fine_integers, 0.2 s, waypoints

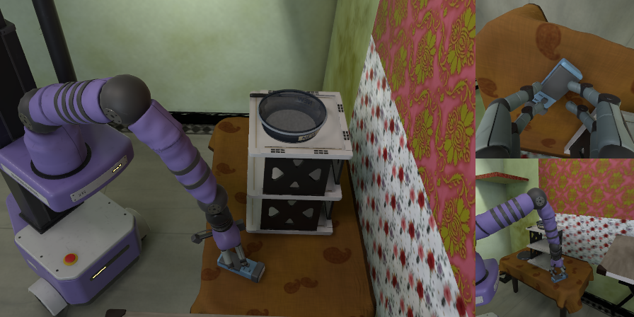R 566 146 56, 18 13 -97, -78 62 -6, 39, tips 18 -27 146, 18 28 146, -18 26 146, -18 -26 146. Camera 998 -410 1146, -43 56 -71, 79 61 1
56580,14568,5616,-12819,26231,527,3942,1844,-2710,14625,1842,2832,14637,-1842,2594,14638,-1842,-2632,14606

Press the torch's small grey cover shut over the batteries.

56232,14754,5371,-17391,24480,373,3315,1844,-2342,14565,1842,2369,14576,-1842,2247,14557,-1842,-2203,14545
